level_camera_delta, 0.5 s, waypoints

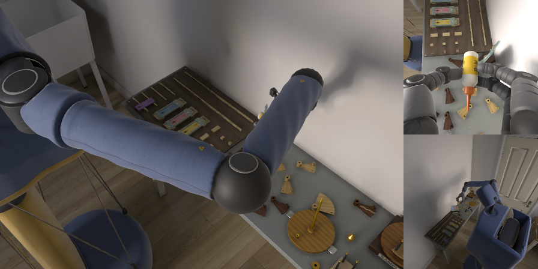R 182 1012 940, -29 83 47, 85 0 53, 23, tips 0 -25 159, 15 21 160, -15 20 160. Base. Camera 2033, -4 75 66, 100 5 0

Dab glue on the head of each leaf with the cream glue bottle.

R635521370447490464485t500506498i500494498m500496498 B500500500
